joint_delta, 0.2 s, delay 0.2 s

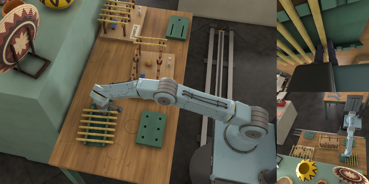R joints 3 71 4 46 -25 74 -27, 761 -24 29, 0 0 -100, 10 -99 0, 11. Torso joints 508. Base. Camera 453 585 1294, 11 -52 -85, -98 -19 0

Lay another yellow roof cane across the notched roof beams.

R500488499504498509496489 B500500500
